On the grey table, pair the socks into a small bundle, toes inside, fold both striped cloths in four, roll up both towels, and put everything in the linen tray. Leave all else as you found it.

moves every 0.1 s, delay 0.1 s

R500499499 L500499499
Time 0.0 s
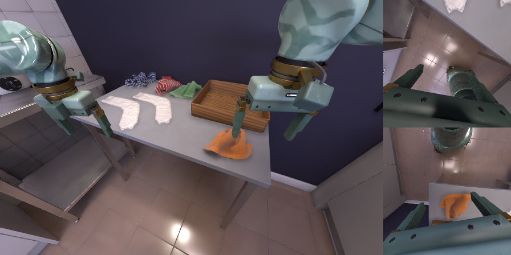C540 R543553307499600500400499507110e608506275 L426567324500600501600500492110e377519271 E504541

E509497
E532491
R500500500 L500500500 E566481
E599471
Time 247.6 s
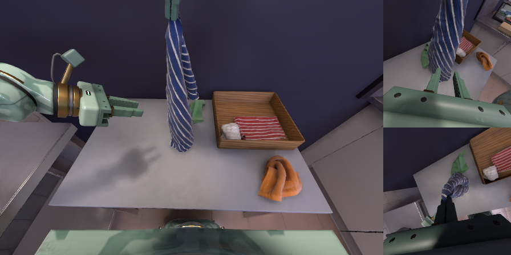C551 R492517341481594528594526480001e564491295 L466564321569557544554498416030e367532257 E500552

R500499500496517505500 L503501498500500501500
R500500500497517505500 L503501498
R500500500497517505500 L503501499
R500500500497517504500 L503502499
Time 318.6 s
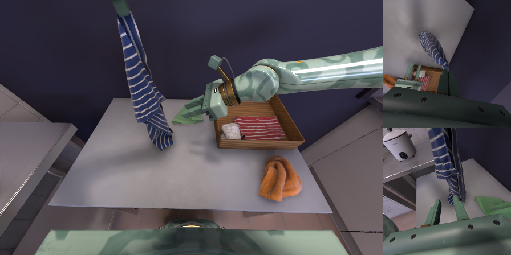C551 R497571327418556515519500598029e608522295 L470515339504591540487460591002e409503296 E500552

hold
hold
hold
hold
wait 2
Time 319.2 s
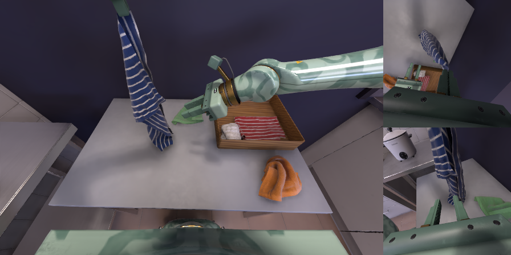C551 R497571327418556515519500598029e608522295 L469515339504591540487460591002e409503296 E500552

hold
hold
hold
hold
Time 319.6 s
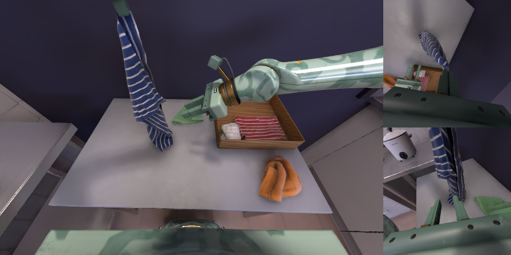C551 R497571327418556515519500598029e608522295 L469515339504591540487460591002e409503296 E500552

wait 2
R497499503500496500500
R494498506500492500500
R492498508500490500500
R491497509501490500503
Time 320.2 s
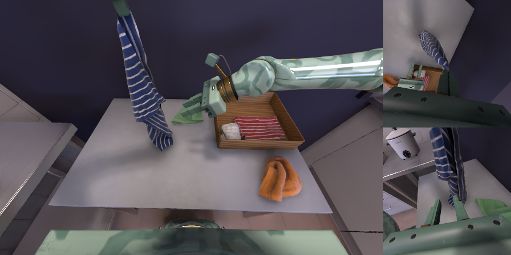C551 R495571329418556509511501599029e607526296 L469515339504591540487460591002e409503296 E500552

R490496510501490500500
R489495511500490500500
R488496512500491500500
R488496512500491500500
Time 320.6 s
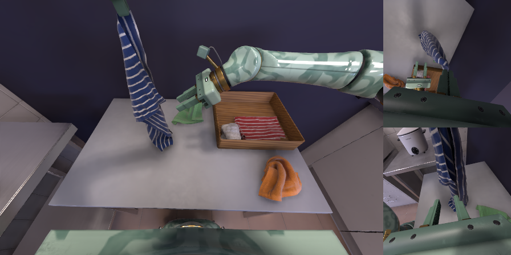C551 R491570333417556497496500600032e602532301 L469515339504591540487460591002e409503296 E500552

R489496511500490500500
R491496510501490500500
R492496508501490501500
R493497506500491501500
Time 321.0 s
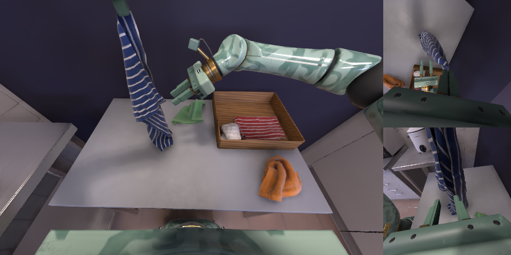C551 R487568338419556485482500598032e593535305 L469515339504591540487460591002e409503296 E500552

R496498503500495500500
hold
hold
R500500500500500500500
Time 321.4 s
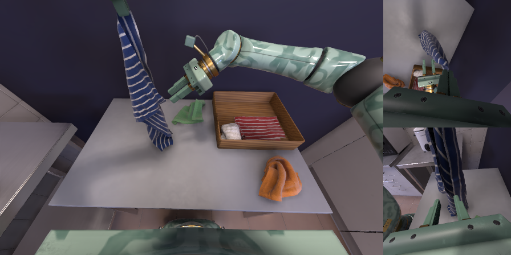C551 R485568339420556480475500597032e588536307 L470515339504591540487460591002e409503296 E500552

R500500500
hold
R499500499
R496502498
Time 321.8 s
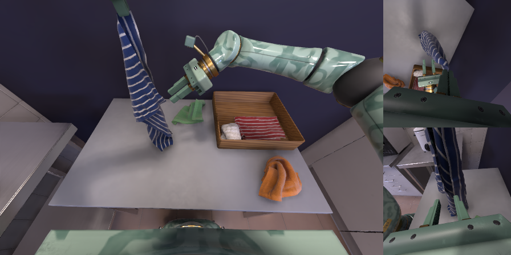C551 R485568339420556480475500597032e588536307 L470515339504591540487460591002e409503296 E500552

R492505498
R488508497
R487509497
R487508496
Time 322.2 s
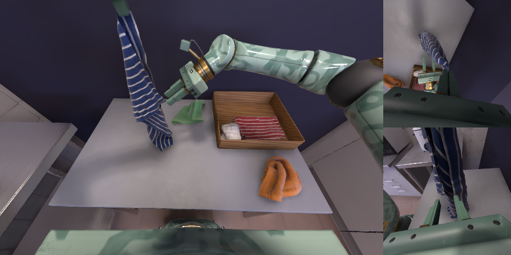C551 R482570339420556479475500597032e585537308 L469515339504591540487460591002e409503296 E500552

R488507497
R490506498
R493504498
hold
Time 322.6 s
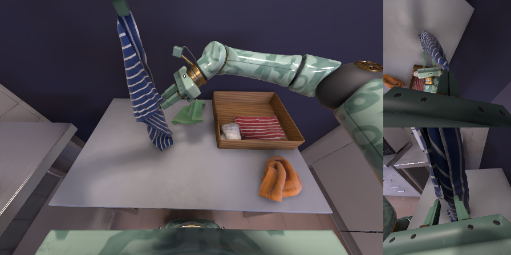C551 R477573338420556479475500597032e582539309 L469515339504591540487460591002e409503296 E500552

hold
R500500499500500500490
hold
hold
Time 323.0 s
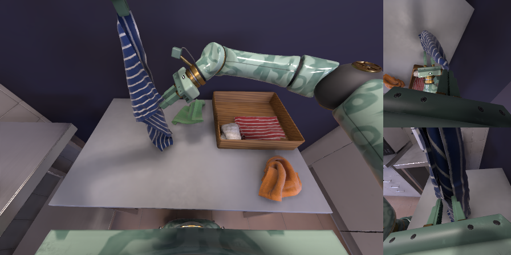C551 R476574337420556479475500597022e581540309 L470515339504591540487460591002e409503296 E500552

R500499500
R500499500500500500489
hold
hold
R500499499500500500494
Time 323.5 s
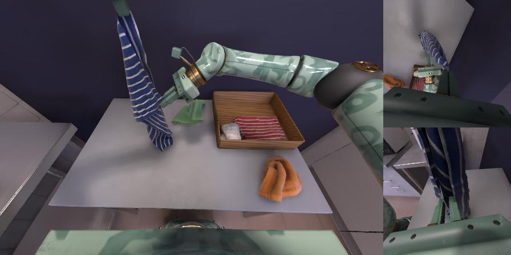C551 R476574338420556479475500597011e581540309 L469515339504591540487460591002e409503296 E500552

R500499499500500500494
hold
hold
hold
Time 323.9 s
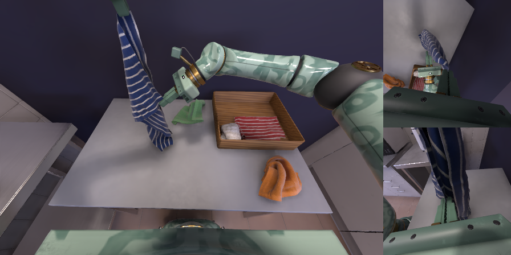C551 R476574338420556479475501597002e581540309 L469515339504591540487460591002e409503296 E500552

hold
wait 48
R501497498501501499500 L497499497499494497500
R502495496502502498500 L494499495499487493500
R503493494503502497500 L492499494499485492500
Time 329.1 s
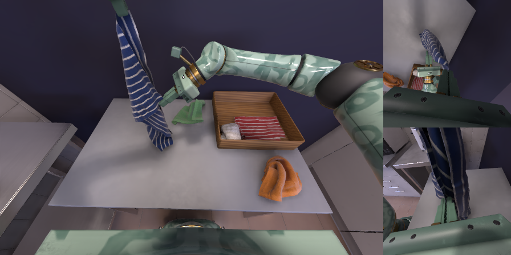C551 R476573337420557481476500597002e581539309 L469515338504592540480462590002e409503295 E500552

R503492493503502497500 L492500494499485492500
R503491494502503497500 L492499494499485492500
R503490494502503498500 L491500493499484492500
R503490493502502498500 L490499492499484492500
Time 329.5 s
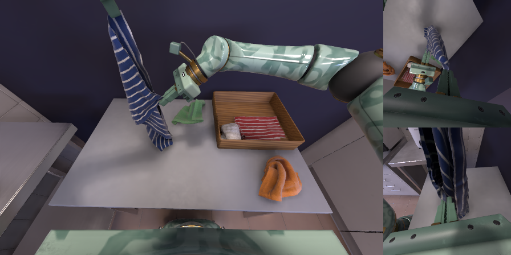C551 R478570335422561486480497598002e584534308 L465515336507592540456467583002e404502292 E500552

R503490492502502497500 L490499492499485492500
R503490493502502497500e504479496 L490499493498485492500
R503490493502502497500e504481496 L490499493498485492500
R504489493503502497500 L490499492499484492500
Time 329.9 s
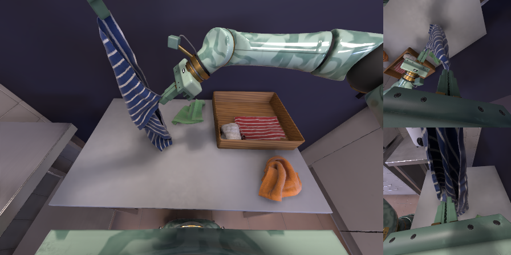C551 R479566332424564490483495598002e586527307 L461515333509592539434475571002e399501288 E500552

R504489492503502497500 L490500492499484492500
R503488492502502497500 L489499492499485492500
R503489492502502497500 L489500492498485492500e488497486
R503490493502502497500 L490499493498485492500
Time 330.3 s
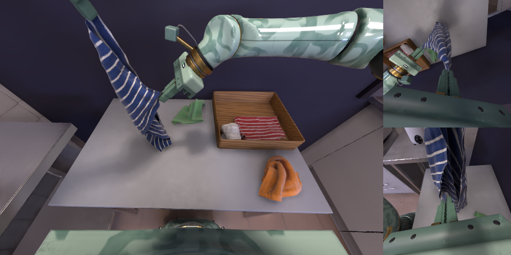C551 R480561329426567495486492599002e588520305 L456515330511591540418485555002e394501283 E500552

R503489493502502498500 L491499493499485492500
R503489493502502497500 L491500493498485492500
R503490494502503497500 L490500493497485492500
R503490493501502496500 L490500493497485491500
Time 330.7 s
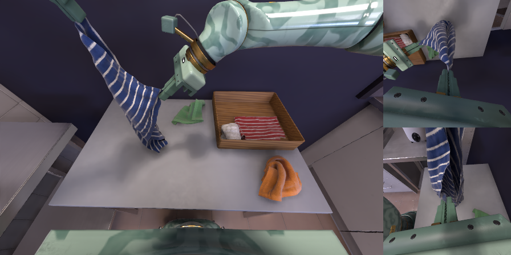C551 R481557326429571499489489599002e589514303 L452515327513591540407498535002e389500278 E500552

R504490493501502496500 L490501493498485491500
R503490493502502497500 L490502493497485491500
R503490494502502497500 L491503493497485491500
R504489494501502496500 L491503493497485491500
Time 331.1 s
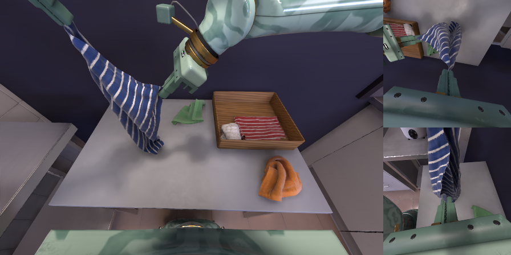C551 R483553323433574503492488599002e589507300 L448516325516591539402512514002e385502273 E500552

R504489493501502496500 L490503493497485491500
R503489493502502497500 L490502493497485491500
R503489493502502497500 L491503493497485491500
R503489494501502497500 L491503493497485491500
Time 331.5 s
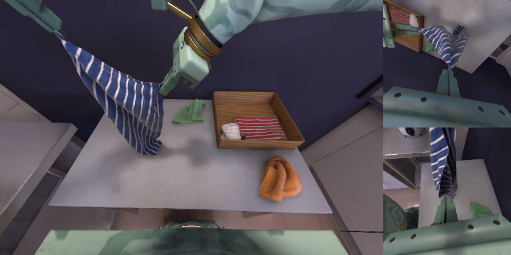C551 R484548321437577507494486599002e589502297 L444517322520590539404525491002e380504268 E500552

R502490494501502496500 L491502493497485491500
R502489493501502496500 L491502493497485491500
R502489493502502497500 L492502493497485491500
R501489493502502497500 L492501493498485491500
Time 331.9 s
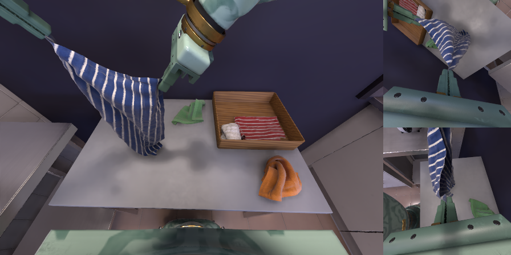C551 R485544318441580510496485599002e588496294 L440519319523589540412537469002e376507263 E500552

R501488493501502497500 L493500493497485491500
R500487493501502496500 L493499493496485491500
R500487494501502496500 L493499493495486491500
R500486494500502497500 L493499492495486491500
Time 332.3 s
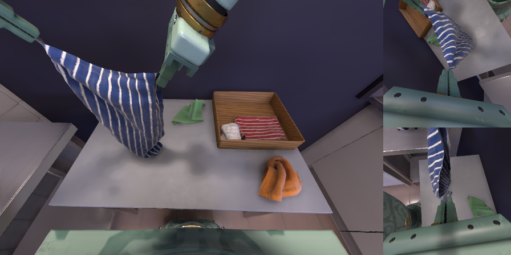C551 R485539315446583514498483598002e586491291 L437519317526587541427546449002e373510259 E500552

R499485493500502497500 L493499492495486491500
R499485492501502497500 L494499492495486491500
R499485492501502496500 L494499492494486491500
R499484493500502496500 L494499492494486491500
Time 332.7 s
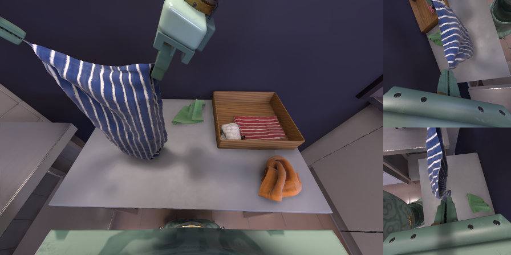C551 R485533312450585516501482598002e584486288 L434519314530587540446550433002e371512255 E500552

R499484493500502497500 L494498493495486491500
R499485493501502497500e493487488 L494498493495486491500
R499485493501502497500 L494498492495486491500
R499485493501502496500 L494498492494485491500e496510497
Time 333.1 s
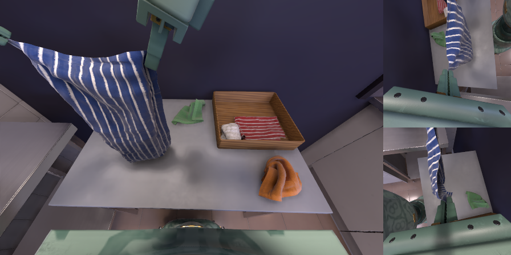C551 R485526309455587518503482598002e580481283 L431518310533586540468550419002e369514252 E500552

R499485494 L495499494494486491500
R499487494500501497500 L496499495495486491500
R499488494500502496500 L496498495495486491500
R499490494501502496500 L496498494495486491500
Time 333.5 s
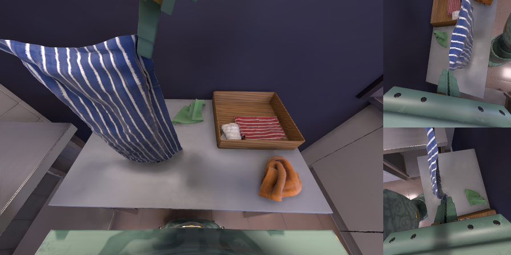C551 R484521307459589519504481598002e577477280 L429518308536584540492546411002e368518250 E500552

R499491496501502497500 L496499495495487492500
R500495498 L499499497497491495500
hold
hold
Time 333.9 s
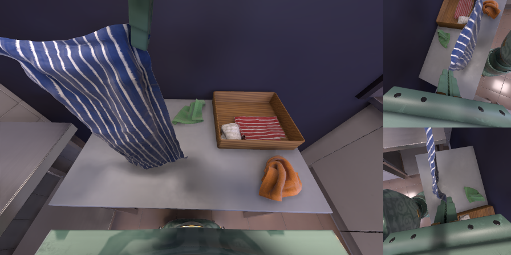C551 R484518306463591520505480598002e574475277 L428517307538583542511541409002e367520248 E500552

hold
hold
hold
hold
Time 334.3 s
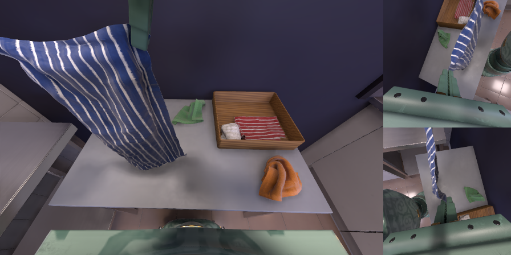C551 R484518306463591520505480598002e574475277 L428517307538583542511541409002e367520248 E500552

hold
hold
hold
hold
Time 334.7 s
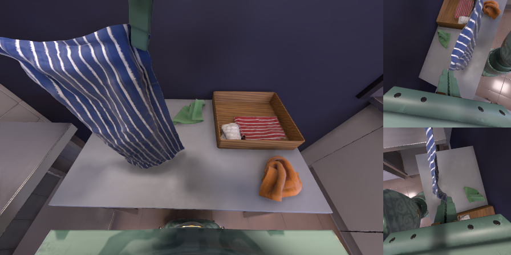C551 R484518306463591520505480598002e574475277 L428517307538583541511541409002e367520248 E500552

hold
hold
hold
hold
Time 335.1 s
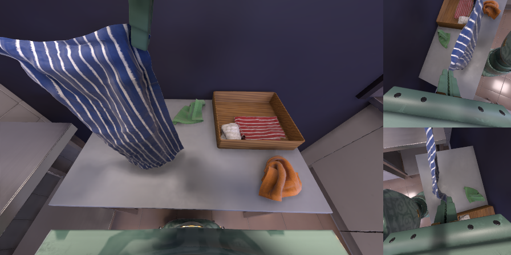C551 R484518306463591520505480598002e574475277 L428517307538583541510541409002e367520248 E500552

hold
hold
hold
hold
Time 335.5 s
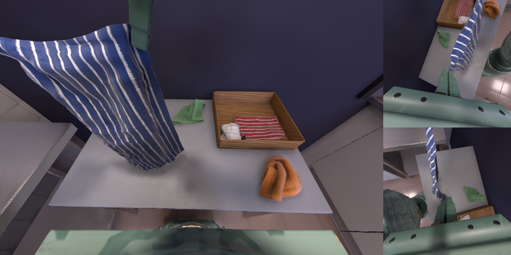C551 R484518306463591520505480598002e574475277 L428517307538583541510541409002e367520248 E500552

hold
hold
hold
hold
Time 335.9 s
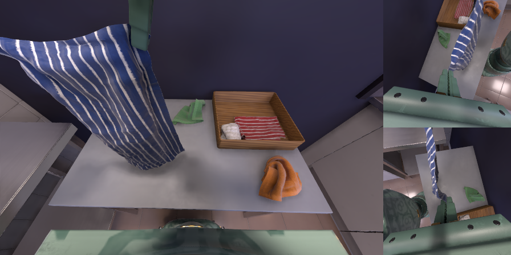C551 R484518306463591520505480598002e574475277 L428517307538583541511541409002e367520248 E500552

hold
hold
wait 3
R500502496 L500503496
R501505492 L500505492
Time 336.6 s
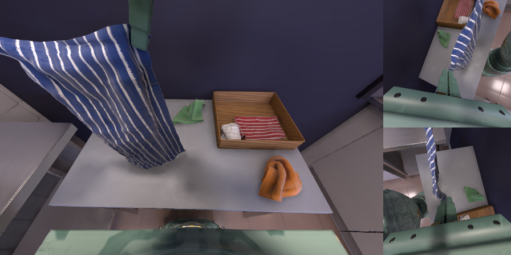C551 R484518306463591520505480598002e574475277 L428517306538583541510541409002e367520248 E500552

R501506489 L500507489
R501507488 L500507488
R501509489 L499508489
R501510489 L500509490
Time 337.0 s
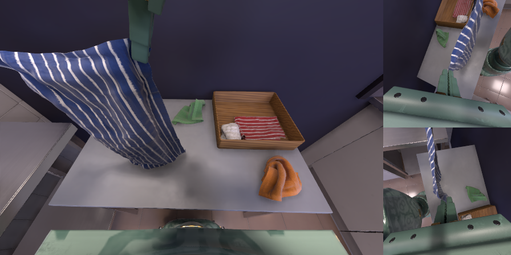C551 R484521301463591521505480598002e575474277 L428521302538583542511541409002e366523245 E500552

R501510491 L500510491
R501509494 L500510494
R500510499501500499500 L500510498
R500511503502501498500 L500511503500500501500
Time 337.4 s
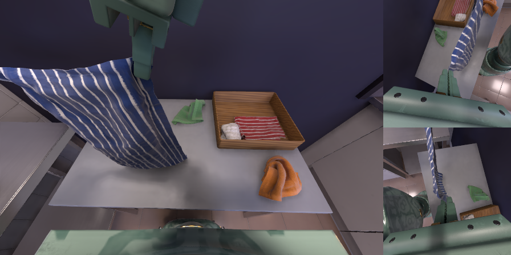C551 R484525298463591521505480598002e576474276 L428525299538583542511541409002e365527243 E500552

R500512507503501498500 L500512507500500502500
R501512510503501498500 L500512510500499502500
R501513513503501498500 L500512513501499502500
R500513516504501498500 L500513516501499502500
